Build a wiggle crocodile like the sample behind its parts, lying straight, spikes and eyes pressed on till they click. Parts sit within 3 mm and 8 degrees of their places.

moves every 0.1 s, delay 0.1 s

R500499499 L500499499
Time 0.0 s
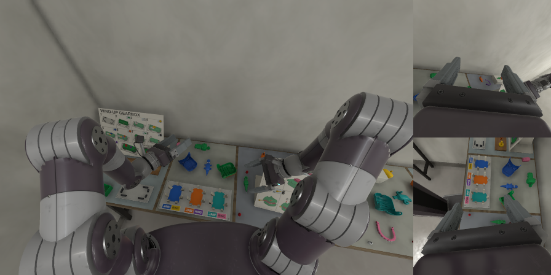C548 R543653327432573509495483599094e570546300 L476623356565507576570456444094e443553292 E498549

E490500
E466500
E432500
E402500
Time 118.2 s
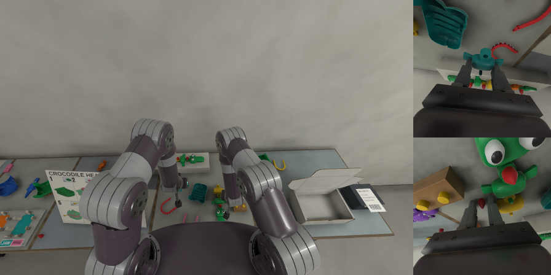C549 R532720335505592539401500513027e521602336 L467698343500590544400500499044e467577318 E498549

hold
R500503499500500500500
hold
hold
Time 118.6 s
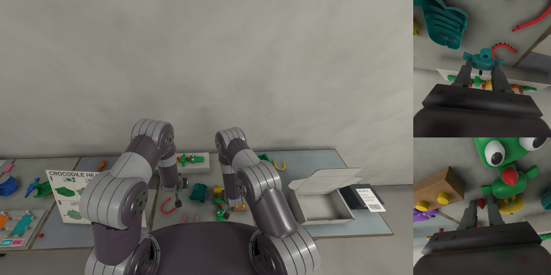C548 R532720335505592540401500513027e521602336 L467698343500590544400500499044e467577318 E498549

R500503499500500501473
hold
hold
hold
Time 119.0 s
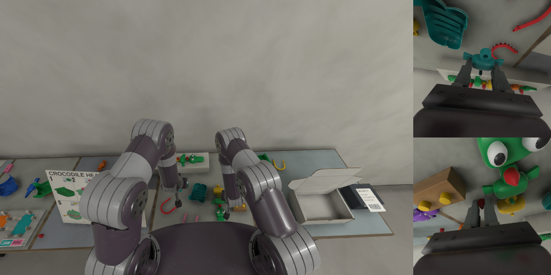C548 R532720335506592540401500513015e520602336 L467698343500590544400500499044e466577319 E498549

R498500500
R498494500
R495485500500498500500
R489476499500496500500
R480475498500493500500
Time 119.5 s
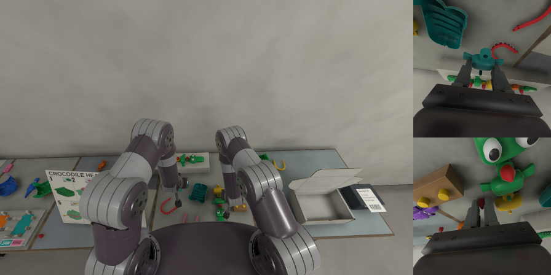C549 R531717335505592540401500512015e520599335 L467698343500590544400500499044e467577318 E498549

R472482498500490500500
R471490499500490500500
R477497499500492500500
R486500499500495500500
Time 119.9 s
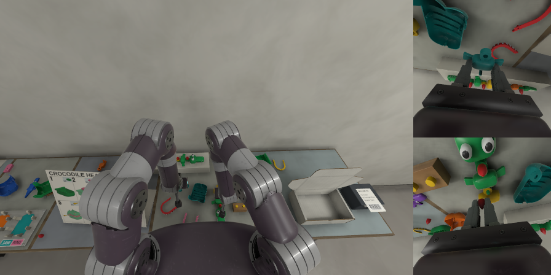C548 R521710335500592540400500499015e512590329 L467698343500590544400500499044e467577318 E498549

hold
hold
hold
hold
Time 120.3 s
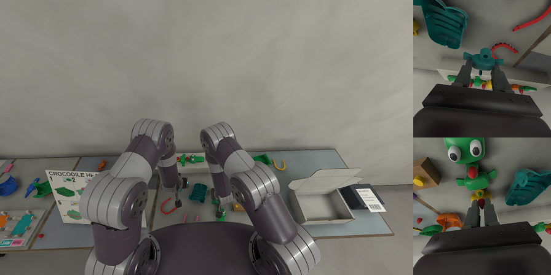C549 R517710334498592540400500495015e509590328 L467698343500590544400500499044e467577318 E498549

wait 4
R501501499
R501504499
R501506500
R501506500
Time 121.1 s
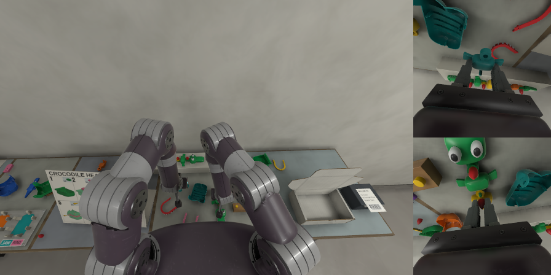C548 R518711334498592540400500495015e509591328 L467698343500590544400500499044e467577318 E498549

R501505499
R501505499
R501505499
R500506499
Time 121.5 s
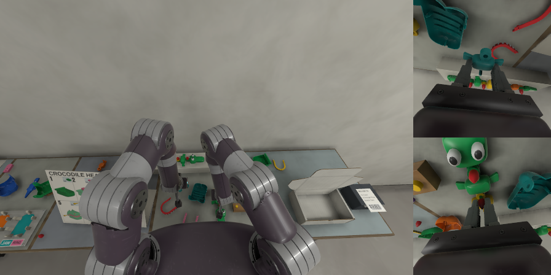C549 R518713334498592540400500495015e509594329 L467698343500590544400500499044e467577318 E498549

R500505499
R500503499
hold
hold
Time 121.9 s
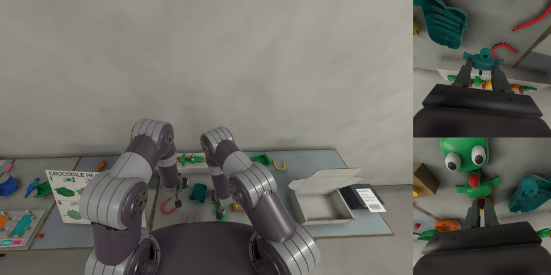C549 R518716334498592540400500495015e509596329 L467698343500590544400500499044e467577318 E498549

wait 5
R500503499
R500505500
R500507500
R501509500
R500510500
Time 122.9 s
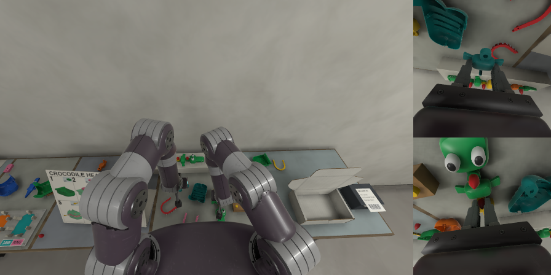C548 R518716335498591541400500495015e509597330 L467698343500590544400500499044e467577319 E498549

R500511500
R500512500
hold
R501512501
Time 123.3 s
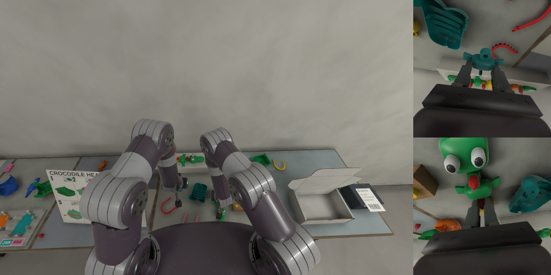C548 R518716336498591541400500495015e508597330 L467698344500590544400500499044e467577319 E498549

hold
R500507500
R500502499
R500501499
